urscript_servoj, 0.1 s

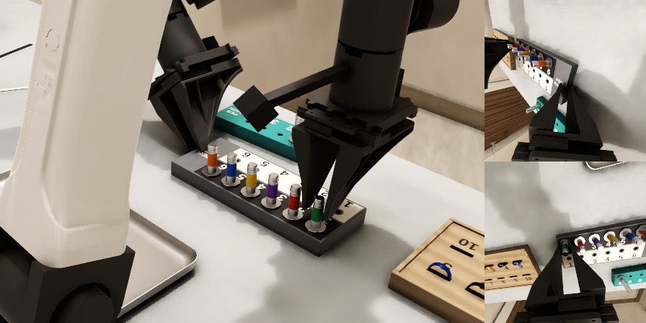R joints -3 17 102 62 91 -3, 350 -318 48, -3 -1 -100, -1 100 -1, 21. L joints 41 45 79 26 58 51, 376 -132 22, -2 -69 -73, -3 73 -68, 15. Camera -74 -570 373, 67 55 -51, 66 -75 6
servoj([-0.0486, 0.2961, 1.7825, 1.0883, 1.5798, -0.0553]) # right
rq_move(184) # right
servoj([0.7138, 0.7793, 1.3758, 0.4482, 1.0117, 0.8921]) # left
rq_move(205) # left

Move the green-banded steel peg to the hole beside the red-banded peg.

servoj([-0.0484, 0.2961, 1.7852, 1.0853, 1.5809, -0.0553]) # right
rq_move(222) # right
rq_move(209) # left
